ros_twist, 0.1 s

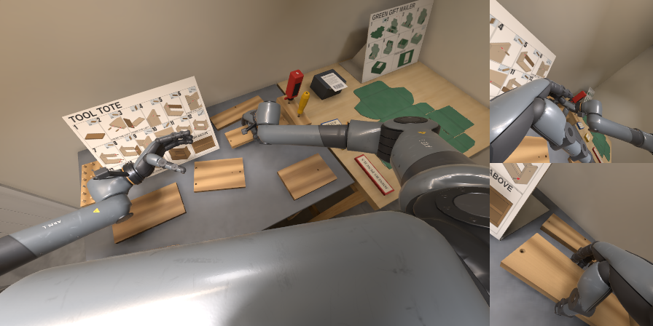R 600 -115 45, -3 -5 -100, 96 29 -5, 74, tips 16 4 124, 28 94 125, 6 95 124, -17 95 121. L 414 119 240, -15 -99 -2, -99 15 0, 96, tips 17 11 122, 29 -105 124, 6 -105 125, -18 -105 121. Base. Head -9 62. Camera 113 -10 699, 46 -7 -89, -16 -99 0

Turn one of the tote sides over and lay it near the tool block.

right_twist: {linear: {x: 0.003, y: 0.001, z: -0.064}, angular: {x: -0.09, y: -0.06, z: 0.02}}
right_gripper: {position: 0.059}
right_thumb: {thumb_x: 0.000, thumb_y: 0.000, thumb_z: 0.000}
right_index: {index_x: 0.000, index_y: 0.000, index_z: 0.000}
right_middle: {middle_x: 0.000, middle_y: 0.000, middle_z: 0.000}
right_ring: {ring_x: 0.000, ring_y: 0.000, ring_z: 0.000}
left_twist: {linear: {x: 0.000, y: 0.000, z: 0.000}, angular: {x: 0.00, y: 0.00, z: 0.00}}
left_gripper: {position: 0.096}
left_thumb: {thumb_x: 0.000, thumb_y: 0.000, thumb_z: 0.000}
left_index: {index_x: 0.000, index_y: 0.000, index_z: 0.000}
left_middle: {middle_x: 0.000, middle_y: 0.000, middle_z: 0.000}
left_ring: {ring_x: 0.000, ring_y: 0.000, ring_z: 0.000}
cmd_vel: {linear: {x: 0.000, y: 0.000}, angular: {z: 0.00}}
head: {pan: 0.00, tilt: 0.00}
